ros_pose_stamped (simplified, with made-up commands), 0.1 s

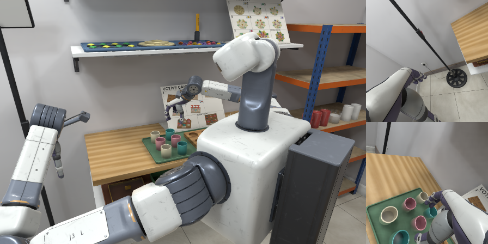R 624 -311 186, 0 0 -100, 99 12 0, 70, tips 15 5 124, 24 89 126, 6 90 125, -10 40 67, -22 39 60. L 539 317 236, 0 0 -100, -100 0 0, 96, tips 15 12 123, 21 -106 124, 4 -106 125, -12 -107 122, -28 -104 102. Base. Camera -207 527 675, 62 -68 -39, -73 -68 2
right_pose: {position: {x: 0.6243, y: -0.3105, z: 0.1855}, orientation: {x: -0.662, y: -0.749, z: 0.001, w: 0.002}}
right_gripper: {position: 0.0699}
right_thumb: {thumb_x: 0.0149, thumb_y: 0.0046, thumb_z: 0.1244}
right_index: {index_x: 0.0237, index_y: 0.0895, index_z: 0.1255}
right_middle: {middle_x: 0.0060, middle_y: 0.0895, middle_z: 0.1254}
right_ring: {ring_x: -0.0097, ring_y: 0.0404, ring_z: 0.0666}
right_little: {little_x: -0.0217, little_y: 0.0389, little_z: 0.0599}
left_pose: {position: {x: 0.5389, y: 0.3166, z: 0.2356}, orientation: {x: 0.707, y: -0.707, z: 0.000, w: 0.000}}
left_gripper: {position: 0.0960}
left_thumb: {thumb_x: 0.0151, thumb_y: 0.0120, thumb_z: 0.1231}
left_index: {index_x: 0.0211, index_y: -0.1057, index_z: 0.1242}
left_middle: {middle_x: 0.0040, middle_y: -0.1062, middle_z: 0.1253}
left_ring: {ring_x: -0.0125, ring_y: -0.1069, ring_z: 0.1215}
left_little: {little_x: -0.0281, little_y: -0.1044, little_z: 0.1022}
base: {forward: 0.0000, left: 0.0000, turn_left: 0.000}

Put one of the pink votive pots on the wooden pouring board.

right_pose: {position: {x: 0.6468, y: -0.3369, z: 0.1457}, orientation: {x: -0.652, y: -0.758, z: -0.002, w: -0.001}}
right_gripper: {position: 0.0702}
right_thumb: {thumb_x: 0.0151, thumb_y: 0.0044, thumb_z: 0.1244}
right_index: {index_x: 0.0235, index_y: 0.0895, index_z: 0.1254}
right_middle: {middle_x: 0.0060, middle_y: 0.0894, middle_z: 0.1254}
right_ring: {ring_x: -0.0097, ring_y: 0.0400, ring_z: 0.0664}
right_little: {little_x: -0.0210, little_y: 0.0389, little_z: 0.0597}
left_pose: {position: {x: 0.5388, y: 0.3166, z: 0.2357}, orientation: {x: 0.707, y: -0.707, z: 0.000, w: 0.000}}
base: {forward: 0.0000, left: -0.0001, turn_left: 0.000}
